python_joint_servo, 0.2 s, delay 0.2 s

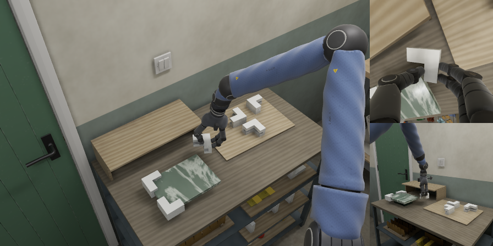R joints 3 130 -42 110 -29 25 -83, 489 -803 118, 21 4 -98, -95 -24 -21, 30, tips 0 -27 176, 15 25 178, -15 25 178. Torso joints 594. Base. Camera 340 259 1305, 16 -69 -71, -98 -19 -4
arm.servo_j([0.059, 2.276, -0.730, 1.922, -0.509, 0.429, -1.456])
arm.gripper.move(0.030)
arm.move_thumb(0.000, -0.027, 0.176)
arm.move_index(0.015, 0.025, 0.178)
arm.move_middle(-0.015, 0.025, 0.178)
torso.move(0.594)
base.move(0.000, 0.000, 0.000)

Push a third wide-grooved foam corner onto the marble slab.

arm.servo_j([-0.015, 2.297, -0.707, 1.891, -0.446, 0.517, -1.723])
arm.gripper.move(0.015)
arm.move_thumb(0.000, -0.017, 0.173)
arm.move_index(0.015, 0.016, 0.176)
arm.move_middle(-0.015, 0.017, 0.176)
